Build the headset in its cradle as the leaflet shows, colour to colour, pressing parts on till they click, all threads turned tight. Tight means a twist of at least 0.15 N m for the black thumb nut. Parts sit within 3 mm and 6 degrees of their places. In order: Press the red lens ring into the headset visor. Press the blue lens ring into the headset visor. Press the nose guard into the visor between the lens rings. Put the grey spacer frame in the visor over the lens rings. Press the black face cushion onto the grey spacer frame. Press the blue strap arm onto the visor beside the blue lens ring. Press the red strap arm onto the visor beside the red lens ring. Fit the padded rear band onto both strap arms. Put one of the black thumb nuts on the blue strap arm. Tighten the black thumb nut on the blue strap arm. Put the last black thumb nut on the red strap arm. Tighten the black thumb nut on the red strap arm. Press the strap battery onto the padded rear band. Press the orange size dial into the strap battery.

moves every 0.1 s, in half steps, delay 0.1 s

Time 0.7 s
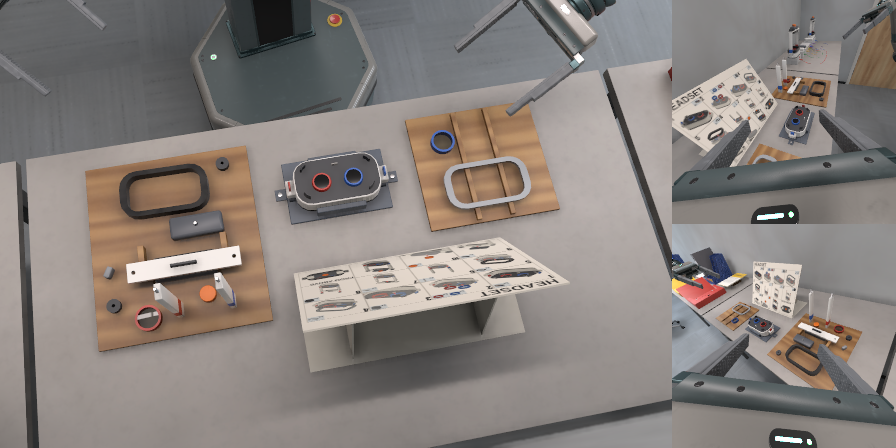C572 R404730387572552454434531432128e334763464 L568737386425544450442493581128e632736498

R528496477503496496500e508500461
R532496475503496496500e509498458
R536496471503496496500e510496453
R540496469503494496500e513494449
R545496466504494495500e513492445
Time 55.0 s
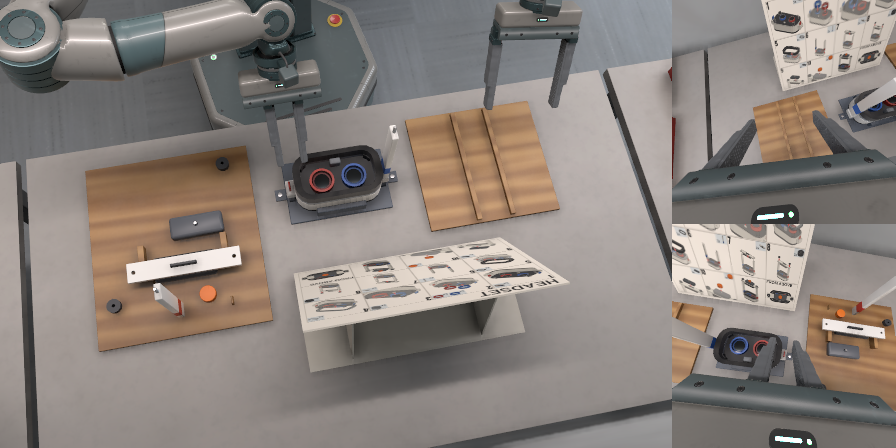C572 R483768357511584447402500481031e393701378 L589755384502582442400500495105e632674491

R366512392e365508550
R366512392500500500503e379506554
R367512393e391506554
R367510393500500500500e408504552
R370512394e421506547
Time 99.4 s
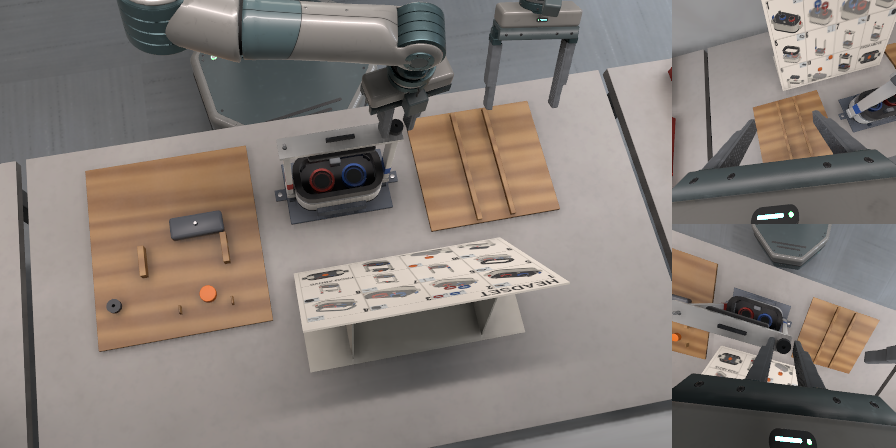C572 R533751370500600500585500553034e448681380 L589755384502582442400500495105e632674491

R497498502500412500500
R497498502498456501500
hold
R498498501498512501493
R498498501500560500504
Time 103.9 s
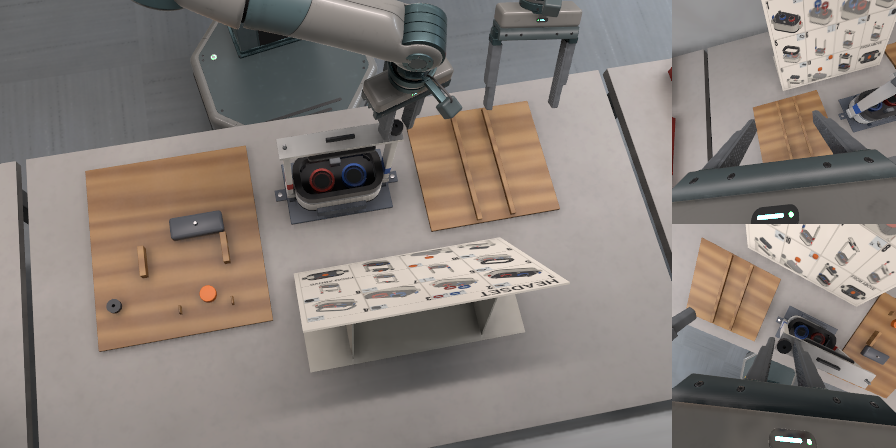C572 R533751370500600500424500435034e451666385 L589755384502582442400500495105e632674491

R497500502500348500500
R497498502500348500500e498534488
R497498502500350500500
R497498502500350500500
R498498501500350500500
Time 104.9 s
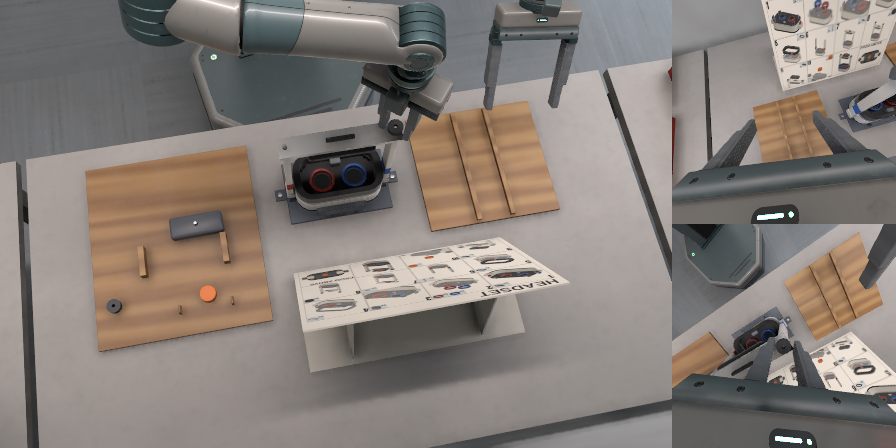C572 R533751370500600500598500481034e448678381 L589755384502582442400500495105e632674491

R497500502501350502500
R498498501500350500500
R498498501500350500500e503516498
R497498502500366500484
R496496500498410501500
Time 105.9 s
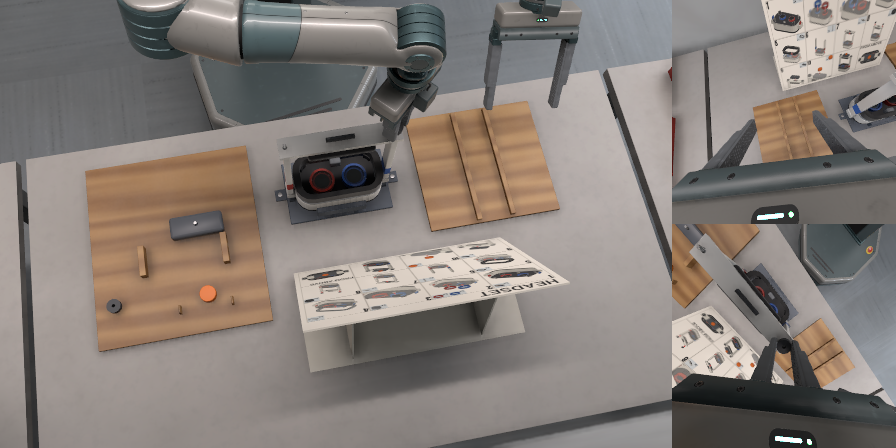C572 R533751370500600500566500575026e448682380 L589755384502582442400500495105e632674491

R498498501500634500500
R498498501500646500500
R498498501500650500500e508480507
R497498502500650500500
R497498502500650500500
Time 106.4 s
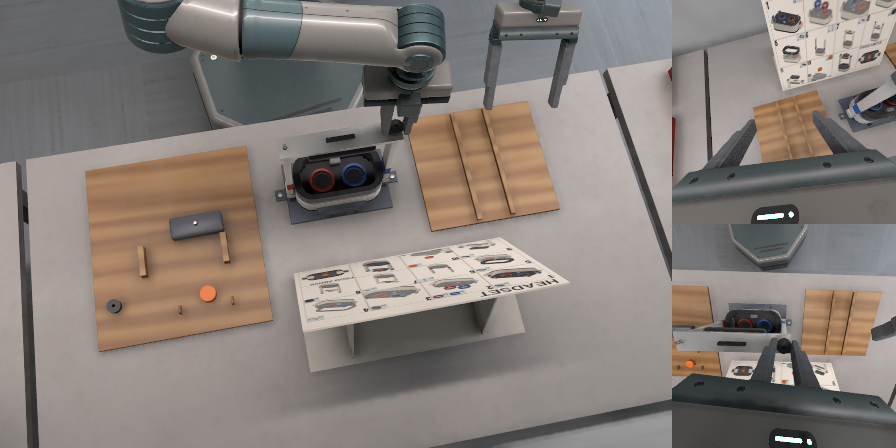C572 R533752370500600500599500485026e448678381 L589755384502582442400500495105e632674491

R497498502500650500500
R497498502500650500500
R497498502500650500500e512478509
R499498503500650500500
R498498501500650500500
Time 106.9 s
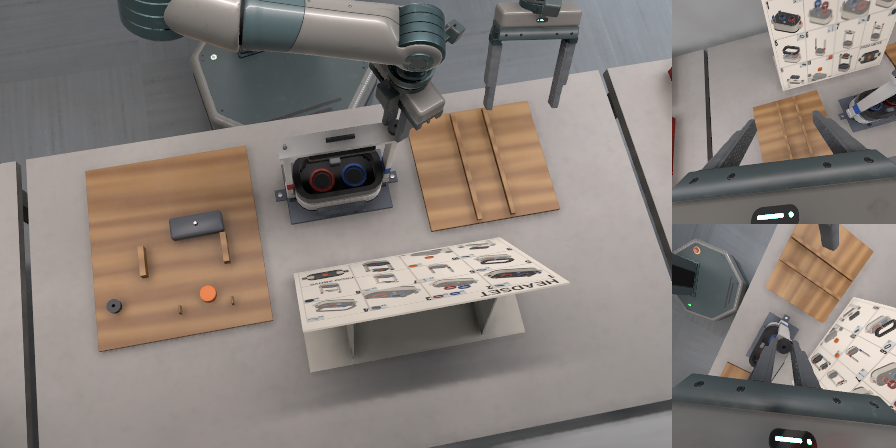C572 R533752370500600500525500403026e449673382 L589755384502582442400500495105e632674491

R498498501500652500500
R497498502500652500500e511472512
R497498502499652498500
R497498502499654498500
R498498501499656498500
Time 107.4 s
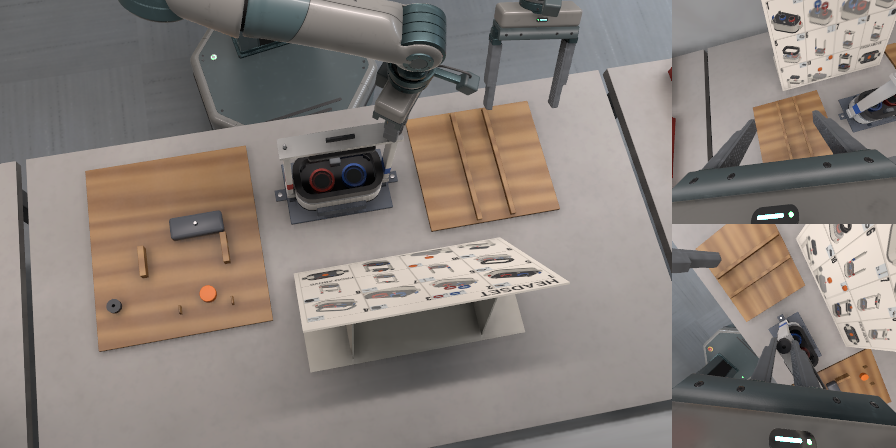C572 R533752370500600500426500432026e451667385 L589755384502582442400500495105e632674491

R498498501499658498500e517468518
R498498501499658498500
R498498501499658498500
R498498501499658498500
R498498501499658498500
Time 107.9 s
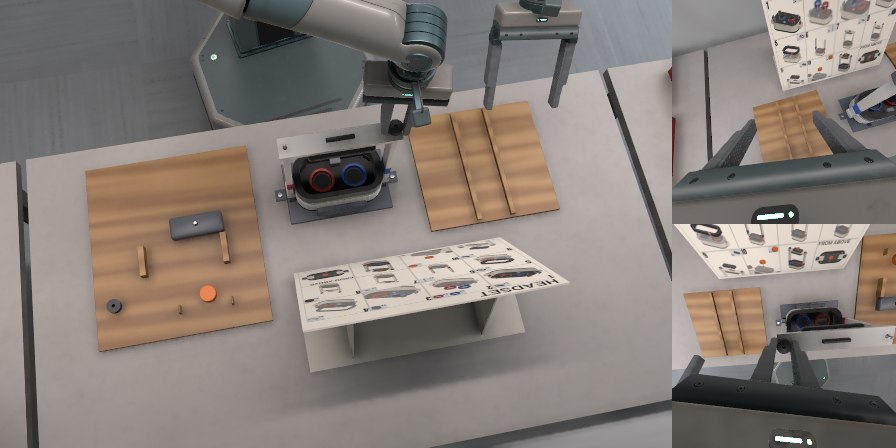C572 R533752370499600500407500536026e453660389 L589755384502582442400500495105e632674491

R498498501499658498500e525462527
R497498502499658498500
R497498502500628500500
R497498502500580500500
hold
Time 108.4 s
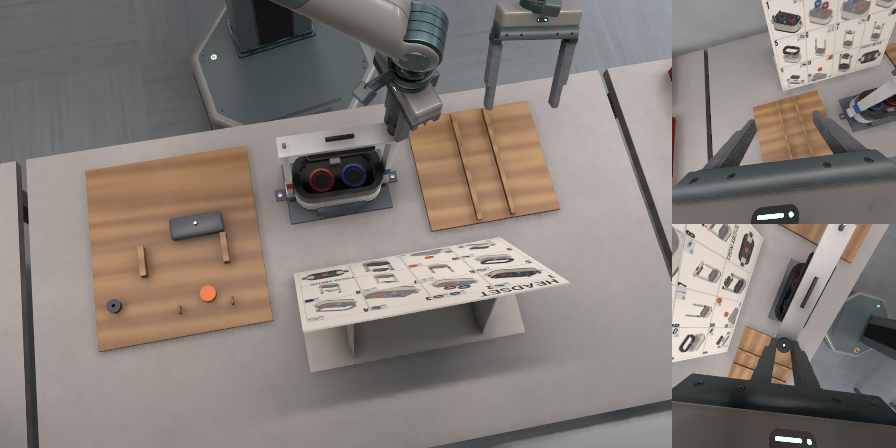C572 R534752370500600500465500594025e457652394 L590755384502582442400500495105e632674491

hold
hold
hold
R497498502500504500513
hold
hold
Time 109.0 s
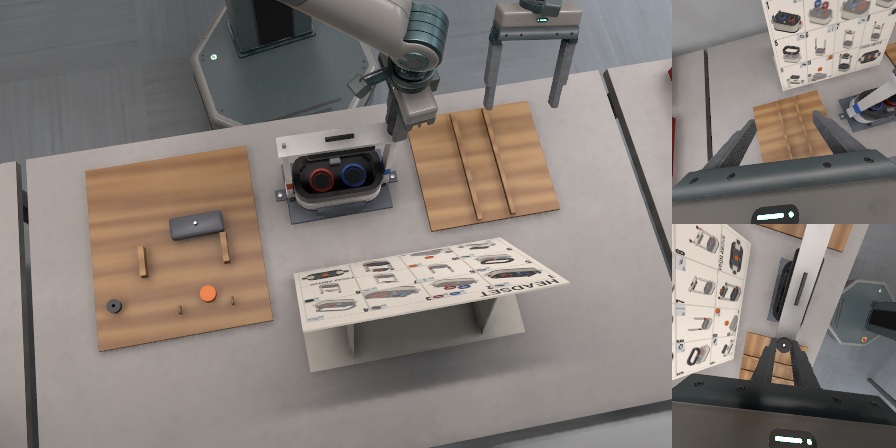C572 R533752370500600500471500596038e457652394 L589755384502582442400500495105e632674491

hold
R497490502500500500500
R497464502
R491434496500498500500
R469408481500490500500
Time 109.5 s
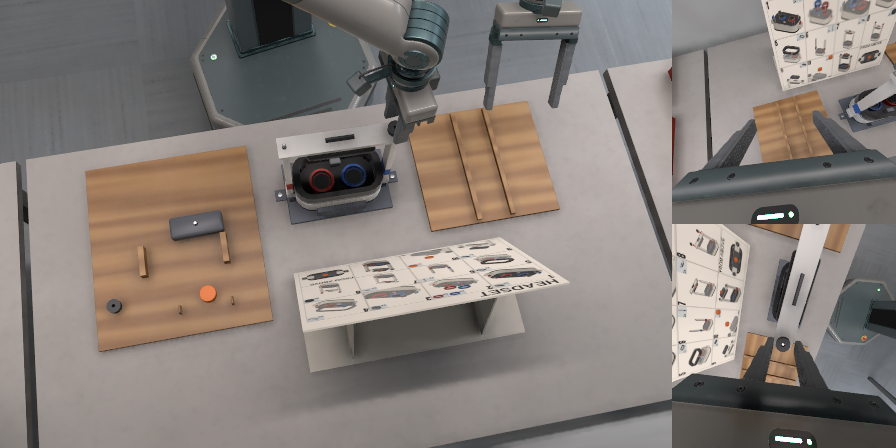C572 R533747370500600500471500596038e456650395 L590755384502582443400500495105e632674491

R441408460500480500500
R408450434500462500500
R387500417500444500500
R375542407501428502500
R371560405500418500500
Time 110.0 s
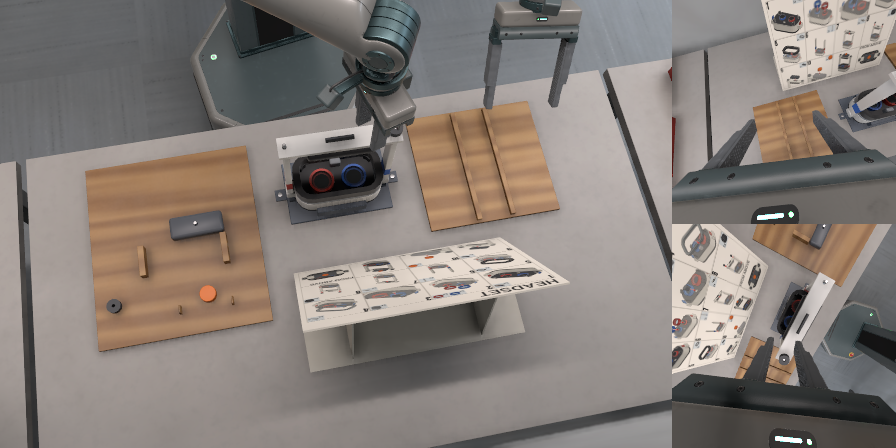C572 R516740357500600500445500584038e440650390 L589755384502582442400500495105e632674491

R370564408500414500500
R370564410500412500500
R369564413498412501500e411570465
R365566415498412501500e414568473
R363568419498412501500
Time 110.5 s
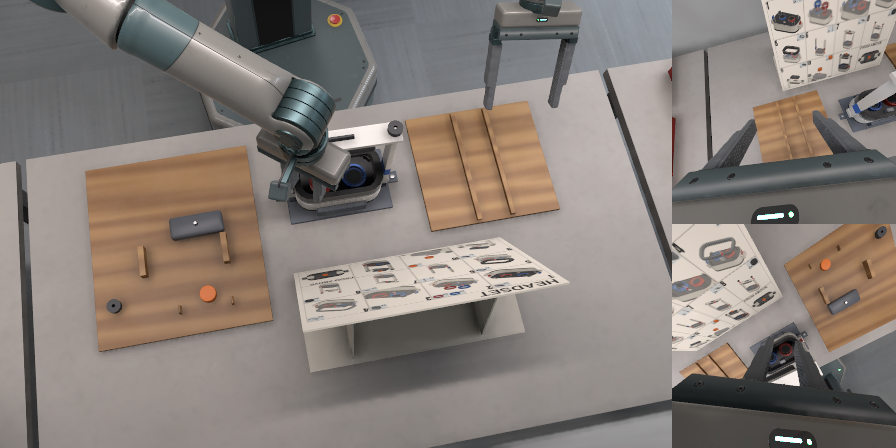C572 R490753338500600500407500536038e419664382 L589755384502582442400500495105e632674491

R362568421500412500500
R360566427500412500500
R358566431498412501500
R354566435498412501500
R352566441498412501503
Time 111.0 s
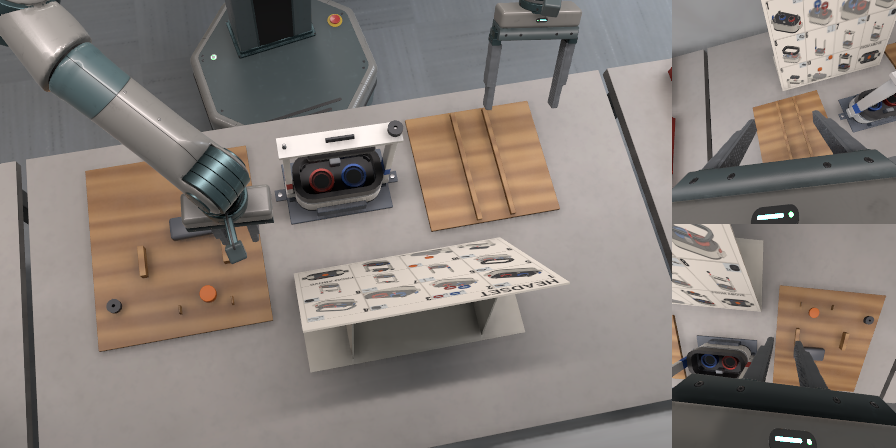C572 R459769321500600500405500469041e401678379 L589755384502582442400500495105e632674491

R350566444500412500500e433564503
R350566449500412500500e438560507
R351566451498412501500e445558508
R350568453498414501500e452560509
R353568454498420501500
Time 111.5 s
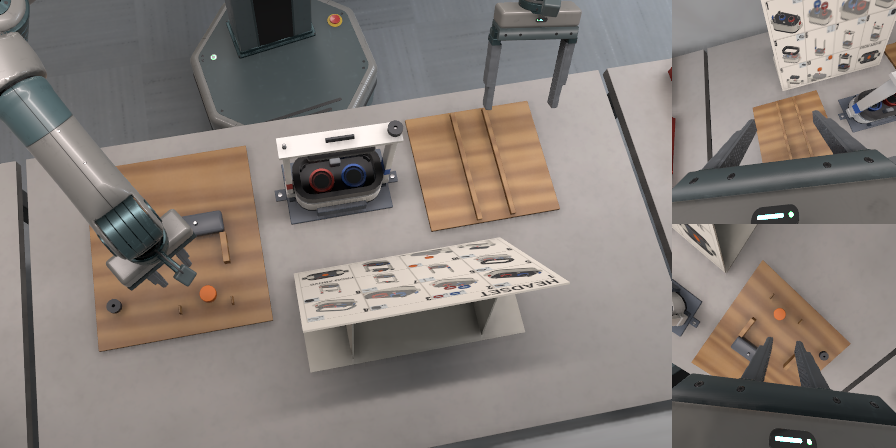C572 R428783310500600500440500420041e387690381 L589755384502582442400500495105e632674491

R359568457500432500500
R374566463500450500500
R393564468498466501500
R424558479
R452550488
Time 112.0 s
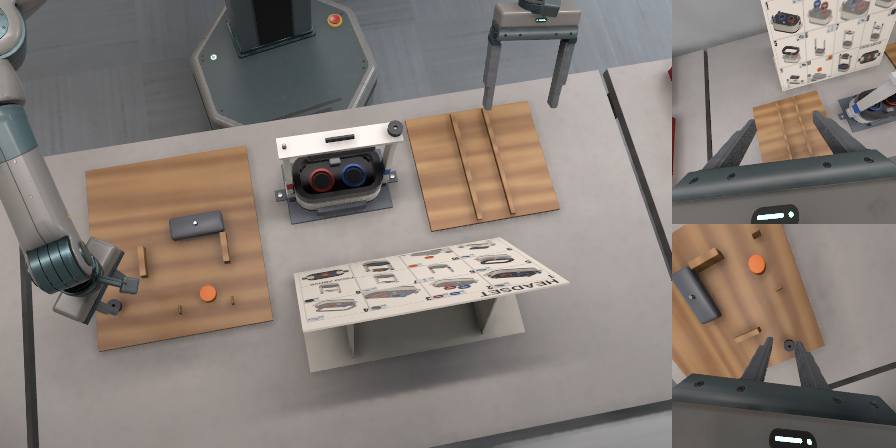C572 R406795303500600501466501406041e383702382 L589755383503582443400500495105e632674491

R476532495
hold
hold
hold
hold
hold
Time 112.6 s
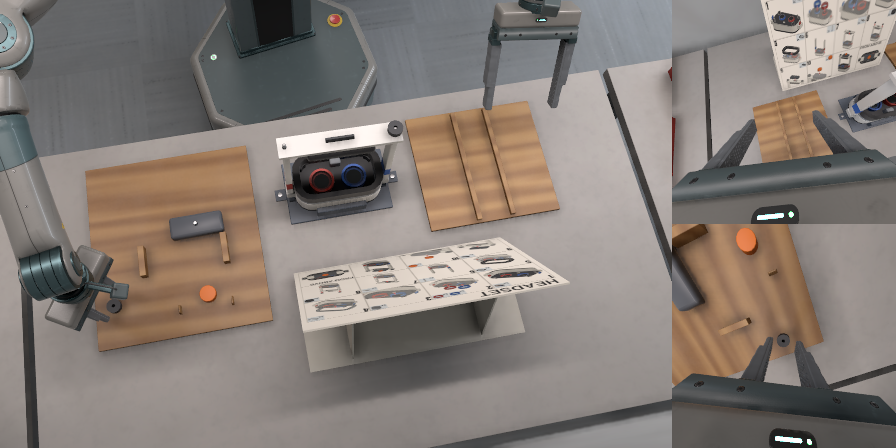C572 R404800302500600500467500406041e383706381 L589755383502582443400500495105e632674491

hold
R502498503
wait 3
R502512503
R502528503
R502538503
R500536504
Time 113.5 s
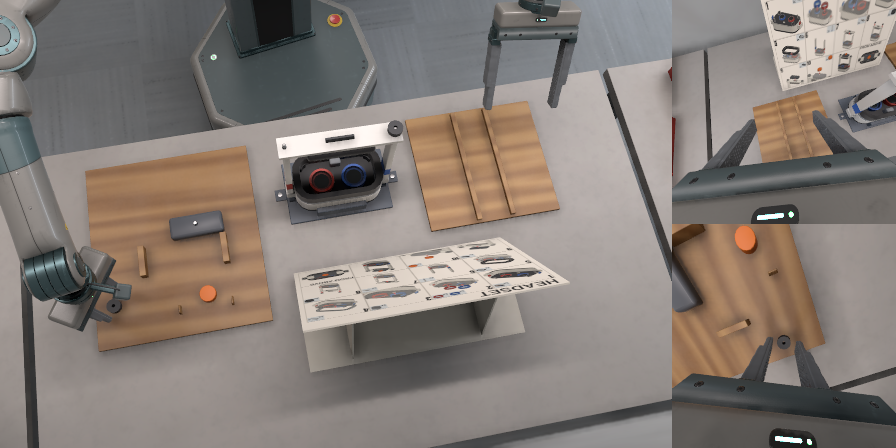C572 R404804302500600500467500406041e384708381 L589755384502582443400500495105e632674491

R500522504
R500510504500500500478
hold
hold
hold
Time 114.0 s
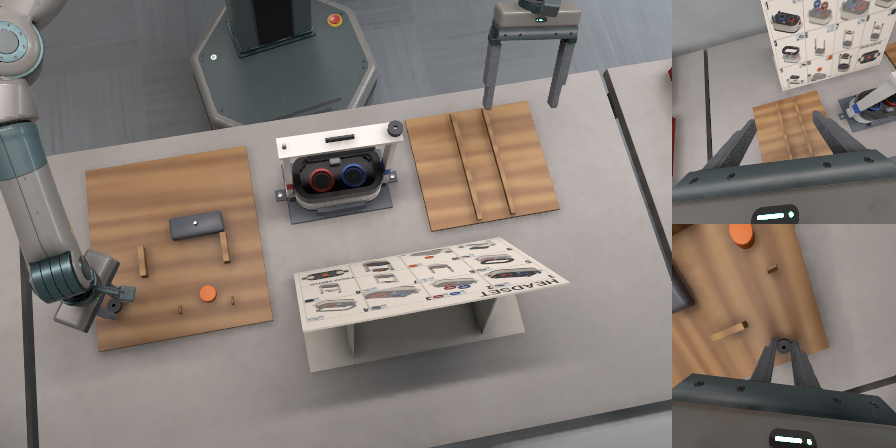C572 R404807303500600500467500406026e385710381 L589755384502582443400500495105e632674491

R499492503500500500493
R499468503500500500504
R507438508500498500500
R533414525500484500500
R561406548500466500500e472426511
R581414562500446500500e475430512
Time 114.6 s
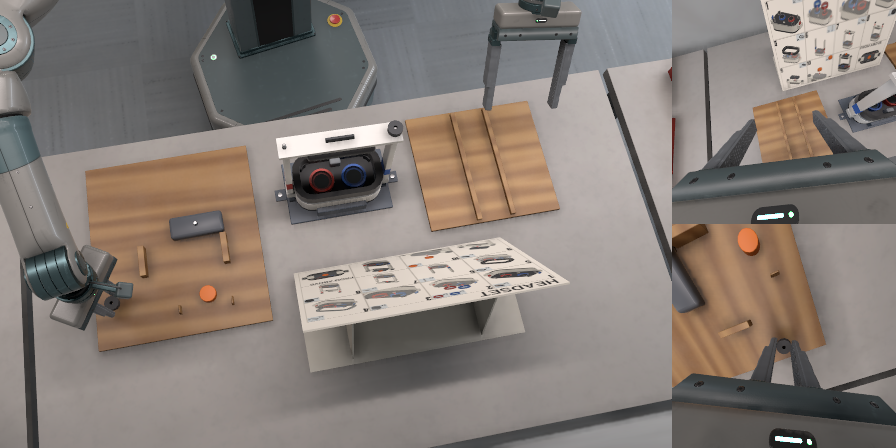C572 R407798304500600500471500404026e380701382 L589755383502582443400500495105e632674491

R585426565500430500500
R584438563502420499500
R580442561502416499500
R580444561502414499500
R577444560502414499500
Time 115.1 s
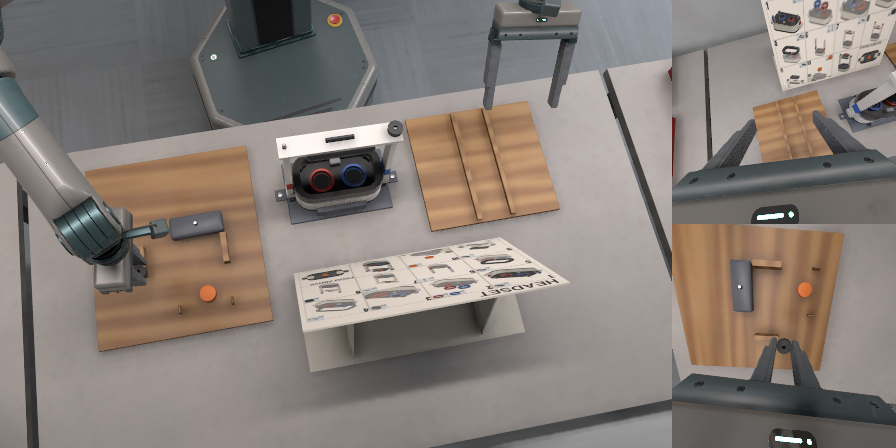C572 R425782318500600499528499404026e376691385 L589755383502582443400500495105e632674491

R579444559502414499500
R579442559500414500500
R579444559501414502500e524472494
R579444559501414502500e527468494
R576444558503414501500e530470492
